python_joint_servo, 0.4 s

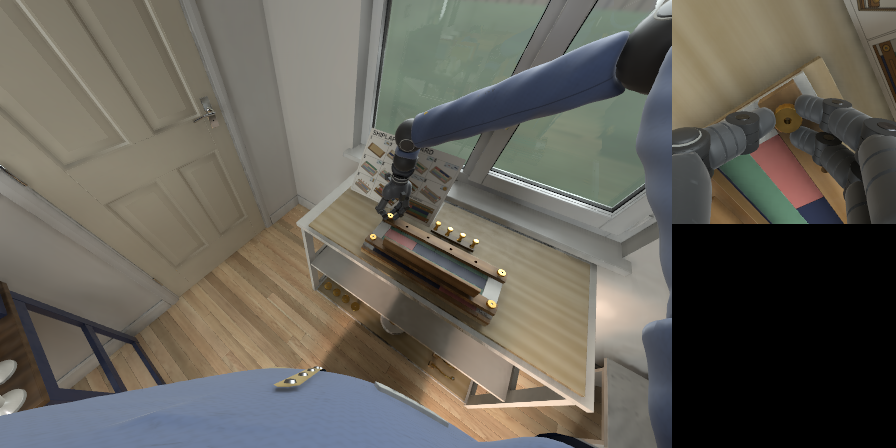R joints 107 15 -133 95 -51 13 -132, 795 -58 832, 0 0 -100, 50 -87 0, 14, tips 0 -19 176, 15 18 178, -15 17 178. Torso joints 703. Base. Camera 133 14 1515, 63 15 -76, 23 -97 0
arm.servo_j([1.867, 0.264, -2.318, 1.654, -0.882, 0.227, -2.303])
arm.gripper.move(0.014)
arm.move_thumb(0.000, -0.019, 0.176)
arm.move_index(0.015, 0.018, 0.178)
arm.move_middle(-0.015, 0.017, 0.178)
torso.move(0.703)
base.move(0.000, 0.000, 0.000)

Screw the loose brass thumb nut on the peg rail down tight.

arm.servo_j([1.791, 0.316, -2.183, 1.628, -1.014, 0.173, -1.526])
arm.gripper.move(0.000)
arm.move_thumb(0.000, -0.008, 0.171)
arm.move_index(0.015, 0.008, 0.174)
arm.move_middle(-0.015, 0.009, 0.175)
